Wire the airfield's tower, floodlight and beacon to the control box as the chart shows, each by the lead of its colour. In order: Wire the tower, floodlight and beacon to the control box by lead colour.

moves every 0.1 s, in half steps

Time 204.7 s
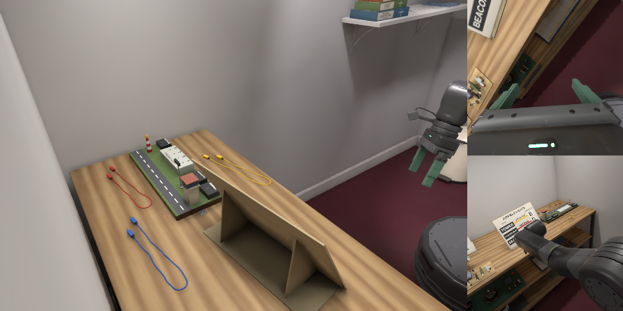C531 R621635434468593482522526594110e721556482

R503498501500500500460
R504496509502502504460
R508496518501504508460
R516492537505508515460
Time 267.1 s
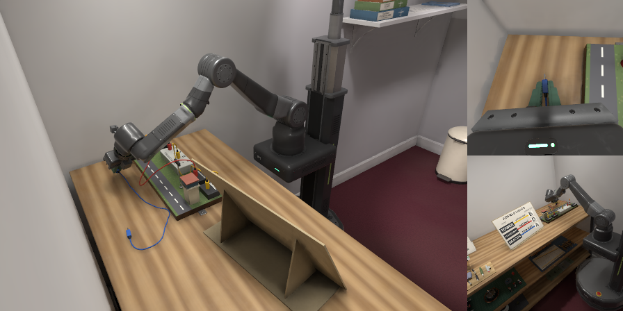C531 R380664504450579536570512571011e482577521

R516438521450522521500
R522434530448524520500
R527436538448526516500
R532438543446526512500
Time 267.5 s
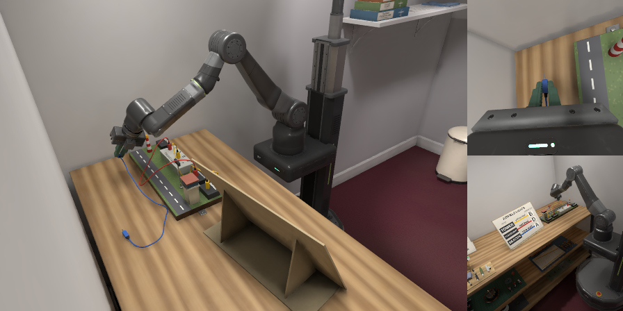C531 R384651510443581515576545546011e492560533

R536438548446526510500
R541442550447526508500
R545446553448528505500
R545454554446530502500
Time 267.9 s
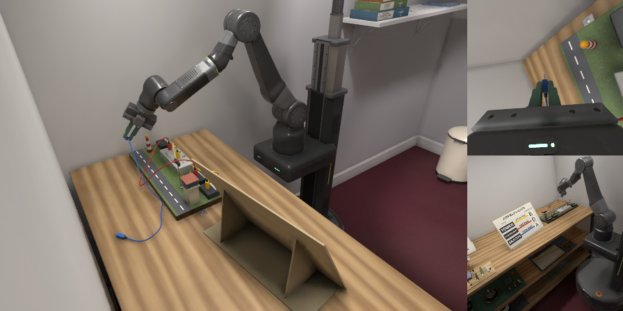C531 R392638521438578494578562508011e505547547

R548462555447530499500
R551472556449530498500
R551484558450532495500
R551500556450534491500
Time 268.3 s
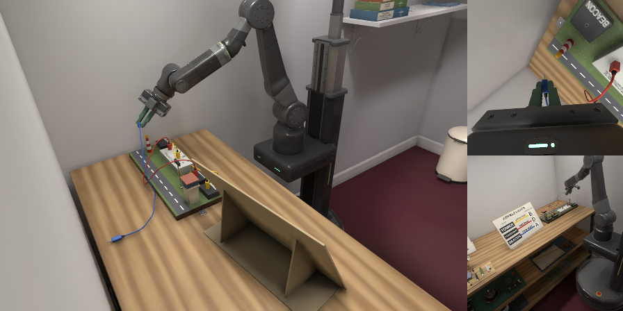C531 R403632533436574479575556466011e518540558

R549514553451534488500
R545528548451534488500
R539540544453536488500
R533550536453538488500
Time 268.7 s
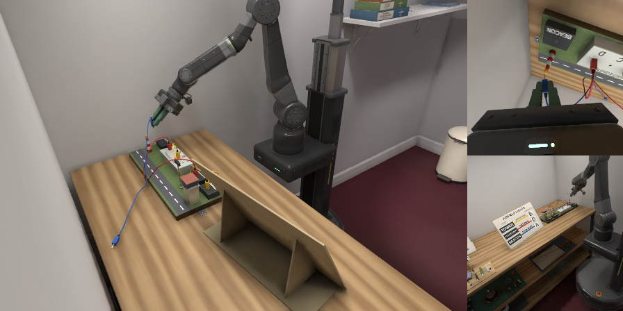C531 R412638544434569470565531431011e523538564

R525554526455536487500
R516552517459532487500
R508544508467526490500
R505534502482516495500
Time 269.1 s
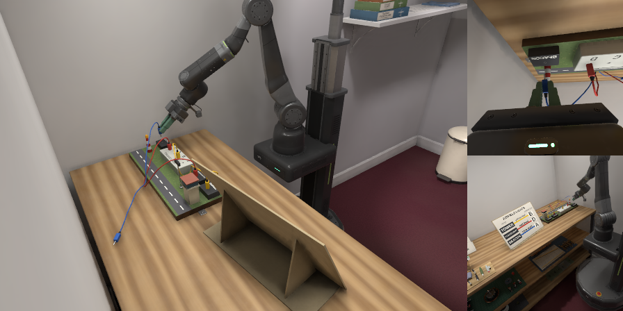C531 R416649548432565466547503412011e517539567

R504526500
R502514499
hold
hold
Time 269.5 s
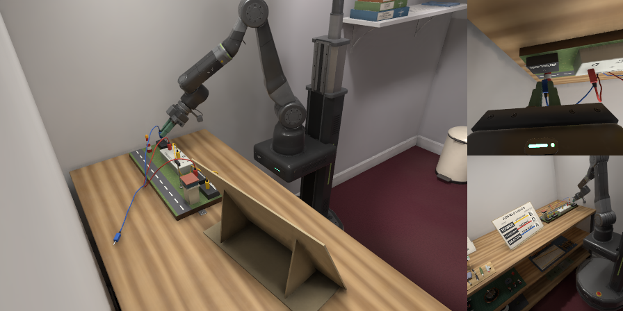C531 R416653548432565466544500410011e514540567

R503498501498500501500
hold
hold
hold
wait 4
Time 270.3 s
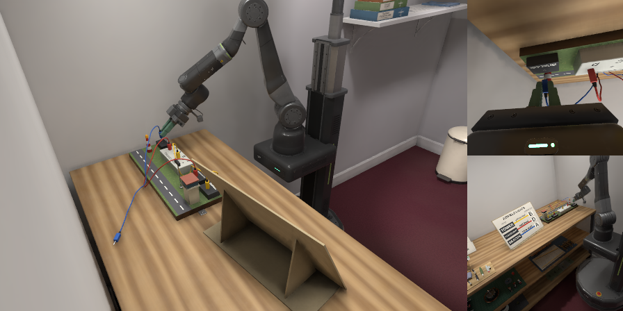C531 R416653548432565466544500410011e514540567

R503500497
hold
hold
hold
R502500499
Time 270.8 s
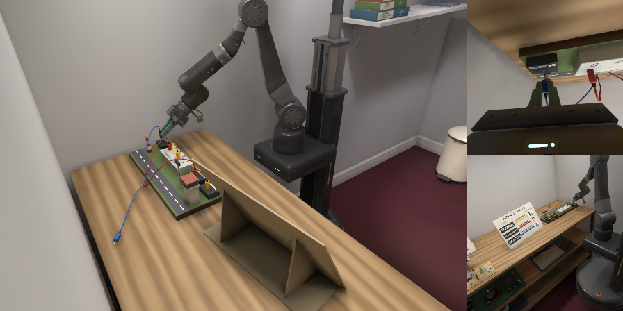C531 R416653548432565466544500410011e514540567

R502502499
R504506498
R502508499
R502510499
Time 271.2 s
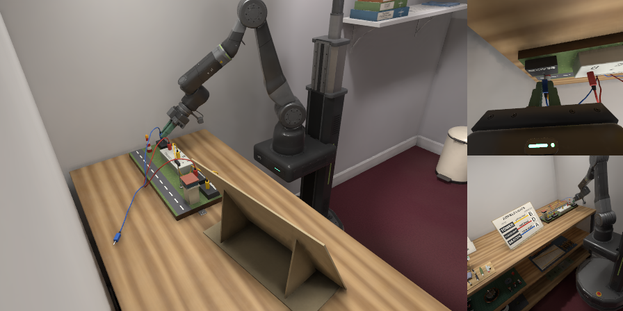C531 R416655548432565466544500410011e513541567

R502510499
R502508499
R502512499
R504514498
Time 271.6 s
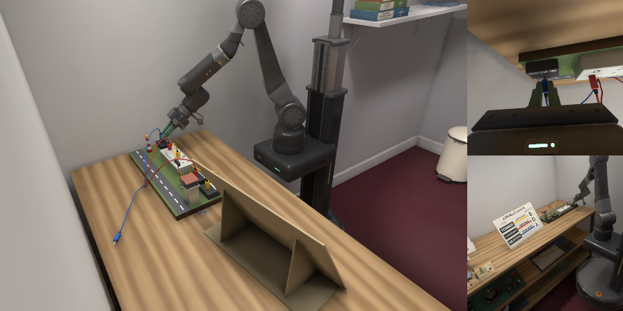C531 R416656548431564466544500410011e511541568

R504514498
R504512498
R503516497
R503518497
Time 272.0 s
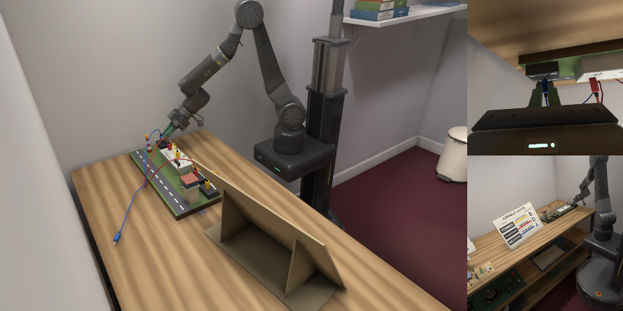C531 R416658548431563466544500410011e510542568

R503522497
hold
R503516497
hold
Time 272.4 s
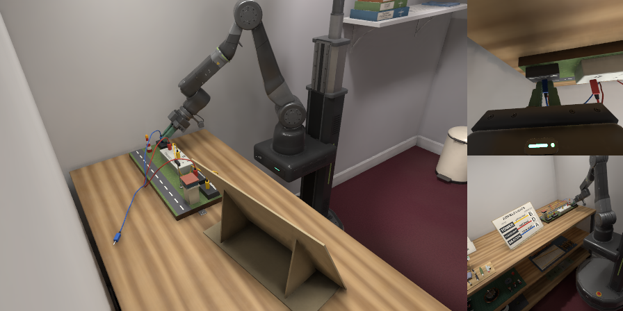C531 R416658548430563466544500410011e509542569

hold
R503510497
R503506497502498495514
R503504497
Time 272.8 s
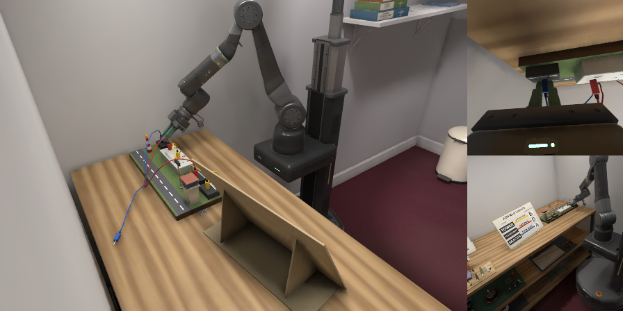C531 R416658548431564466545500410011e509542568

hold
hold
hold
hold
hold
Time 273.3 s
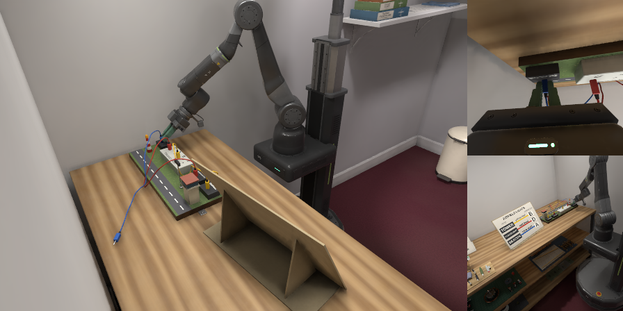C531 R416658548431564466545500410011e509542568

hold
hold
hold
R503496501
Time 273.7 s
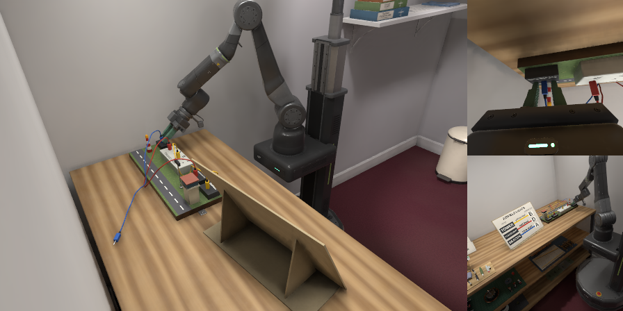C531 R416659548432565466545500411025e509542568

R511490504
R519484509
R532472514497502497500
R544460516491506495500
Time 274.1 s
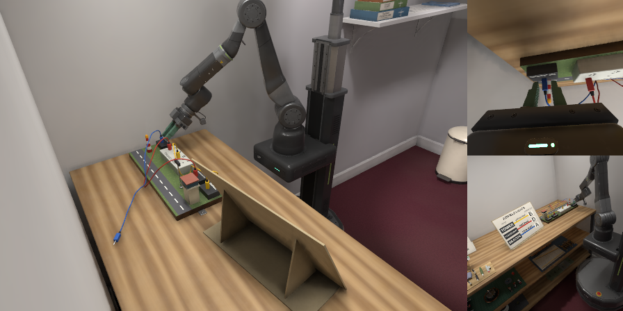C531 R420656550432565465544498410025e514540569

R544456511484510487500
R535456500476514480507
R524456485473516477500
R519454472473518477500
